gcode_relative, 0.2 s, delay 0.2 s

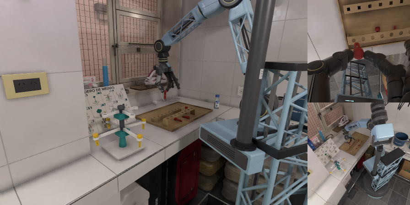R 579 241 265, 1 -9 -100, 28 -96 9, 18, tips 0 -22 175, 30 97 176, 0 19 178, -30 98 176. Base. Camera -502 727 503, 90 -34 -27, -35 -94 1

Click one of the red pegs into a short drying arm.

G91 G1 X-18.2 Y51.1 Z9.8 A-0.4 B0.1 C0.0 S3.4
